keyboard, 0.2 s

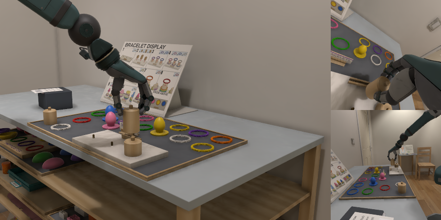R -89 215 924, 1 100 0, 94 -1 34, 36, tips 15 19 124, 24 69 125, 6 71 125. Base. Camera 1135, 0 23 97, 100 0 0

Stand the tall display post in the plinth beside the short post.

> a20 f6 q1 x15
